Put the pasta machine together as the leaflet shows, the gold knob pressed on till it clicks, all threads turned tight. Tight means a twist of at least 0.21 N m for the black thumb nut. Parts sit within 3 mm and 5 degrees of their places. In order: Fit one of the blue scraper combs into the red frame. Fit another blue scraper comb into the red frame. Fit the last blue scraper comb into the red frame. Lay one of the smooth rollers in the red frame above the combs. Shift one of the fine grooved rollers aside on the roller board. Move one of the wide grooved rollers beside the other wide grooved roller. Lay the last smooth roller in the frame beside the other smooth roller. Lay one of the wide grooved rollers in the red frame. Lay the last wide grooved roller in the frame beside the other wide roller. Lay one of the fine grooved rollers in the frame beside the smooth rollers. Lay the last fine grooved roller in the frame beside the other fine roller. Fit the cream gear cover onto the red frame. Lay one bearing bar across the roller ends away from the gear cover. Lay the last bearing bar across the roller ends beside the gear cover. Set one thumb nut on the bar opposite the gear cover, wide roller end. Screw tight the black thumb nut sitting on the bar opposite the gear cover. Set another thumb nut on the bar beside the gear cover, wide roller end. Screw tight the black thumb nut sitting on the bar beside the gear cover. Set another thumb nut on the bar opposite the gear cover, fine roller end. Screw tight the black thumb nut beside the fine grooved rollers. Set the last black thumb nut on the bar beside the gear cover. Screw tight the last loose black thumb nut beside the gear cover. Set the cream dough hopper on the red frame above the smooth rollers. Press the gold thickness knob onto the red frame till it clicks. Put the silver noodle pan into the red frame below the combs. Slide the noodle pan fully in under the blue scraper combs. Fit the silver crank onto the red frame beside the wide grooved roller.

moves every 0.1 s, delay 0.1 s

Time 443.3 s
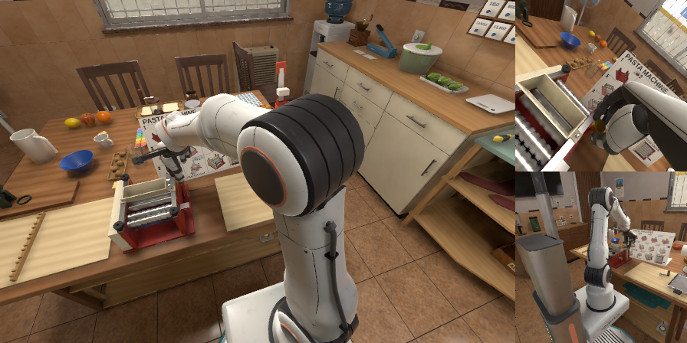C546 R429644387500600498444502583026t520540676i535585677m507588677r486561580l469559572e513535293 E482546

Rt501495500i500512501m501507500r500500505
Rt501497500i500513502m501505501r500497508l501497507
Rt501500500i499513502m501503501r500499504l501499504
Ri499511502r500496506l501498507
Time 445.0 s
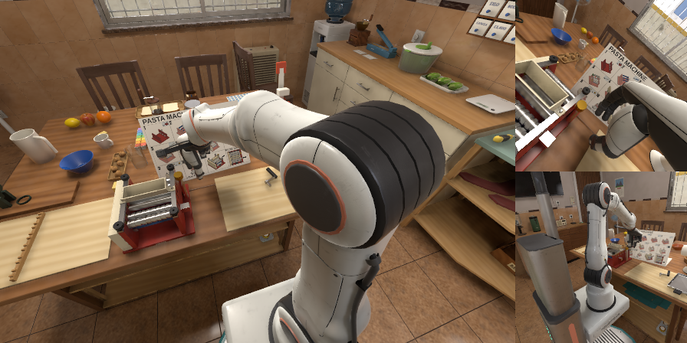C546 R453637387499600499449500586046t521533676i534600678m509600678r486557594l470556585e526532281 E482546

R553496501500503499500
R552496500500503499500
R552496500501503499500
R552497500501503499500
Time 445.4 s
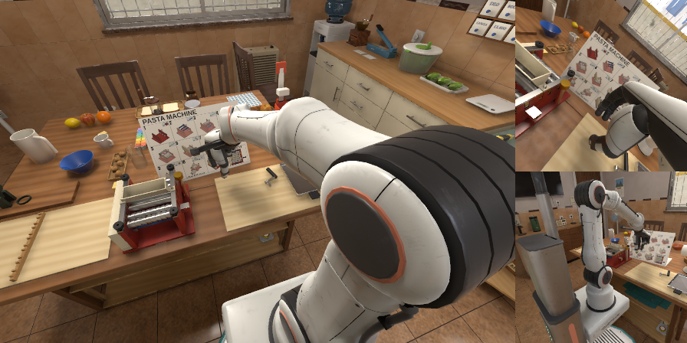C546 R478635387498600501453498588046t521533676i534600678m509600678r486557594l470556585e531531271 E482546

R553498501500504499500
R553499501500504499500
R552500501500503498500
R551503500500503498500
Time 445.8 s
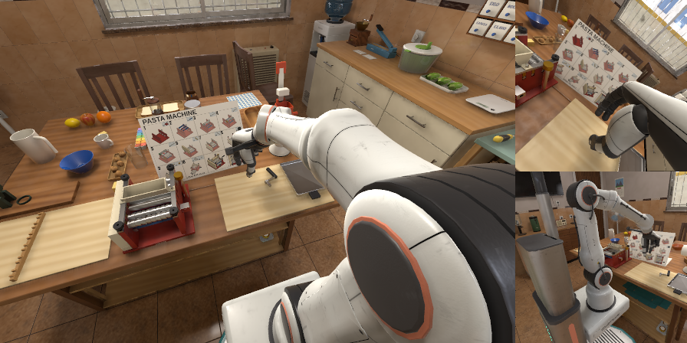C546 R500634387498600502458498591046t521533676i534600678m509600678r486557594l470556585e532531264 E482546

R551507501501503499500
R552512500500503499500
R550517500500503498500
R547521501500503498500
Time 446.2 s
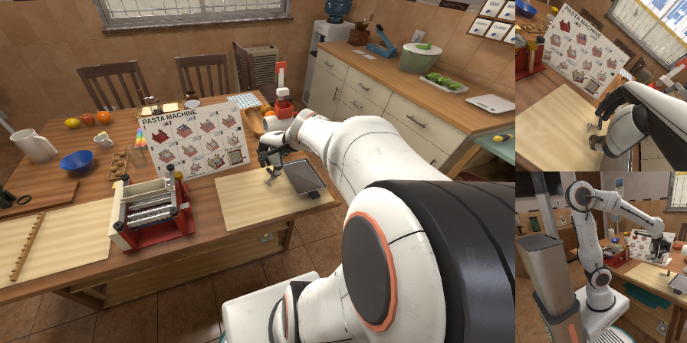C546 R520639388498600503461497592046t521533676i534600678m509600678r486557594l470556585e530531264 E482546

R547523500500503499500
R546523500501503499500
R547524500501503499500
R546524500501503499500
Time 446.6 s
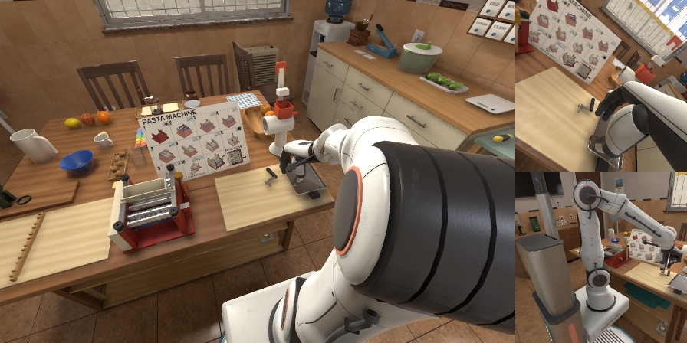C546 R540649388498600504465495594046t521533676i534600678m509600678r486557594l470556585e531531273 E482546

R546524501501503498500
R545523500500503498500
R541524500500503499500
R535524500501503499500
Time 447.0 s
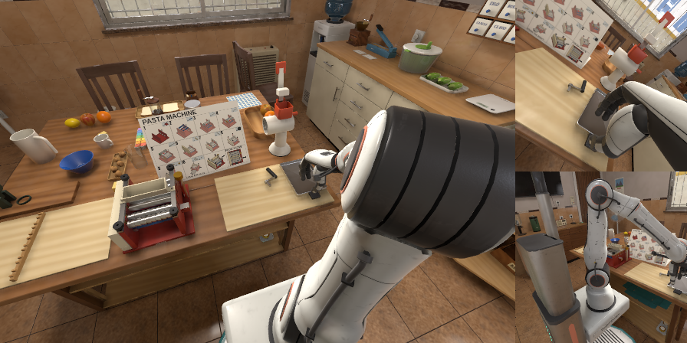C546 R561661388498600505469494595046t521533676i534600678m509600678r486557594l470556585e537532284 E482546

R521523500
R508521500
R500513500
hold
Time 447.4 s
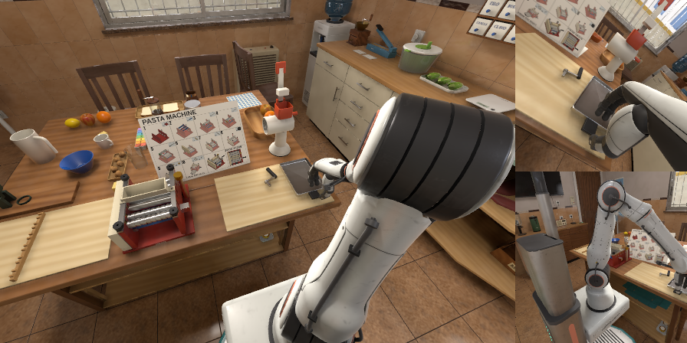C546 R565668388499600506470494595046t521533676i534600678m509600678r486557594l470556585e542534291 E482546

hold
hold
hold
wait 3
R499500500
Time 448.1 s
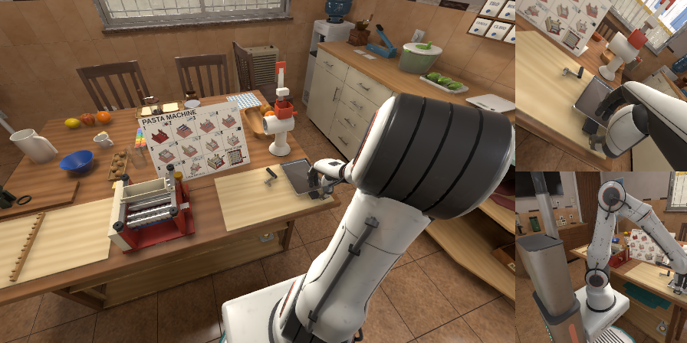C546 R565668388499600506470494595046t521533676i534600678m509600678r486557594l470556585e542534290 E482546

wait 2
R500499499
R499500499
R497505499
R495511499500499501500
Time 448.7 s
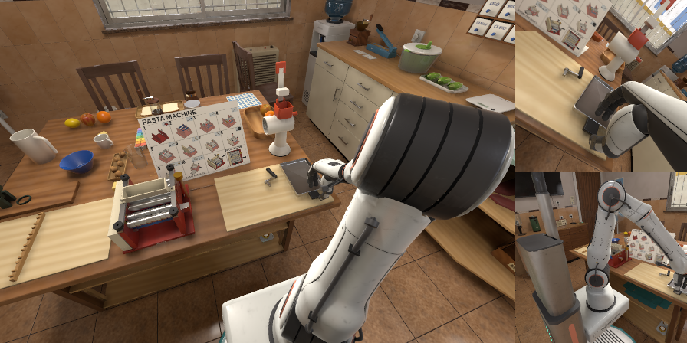C546 R564670388499600506470494595046t521533676i534600678m509600678r486557594l470556585e542534291 E482546

R496514500
R499513501501500501500
R500507500
hold
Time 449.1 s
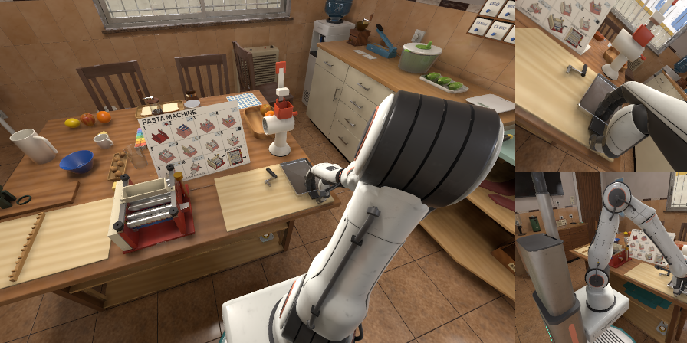C546 R563674388498600506470494595046t521533676i534600678m509600678r486557594l470556585e544535295 E482546

hold
Rt500501501i500496500m500497500
Rt500504501i500493500m500495500
Rt500504500m500495500
Rt500506500i500493500m500495500
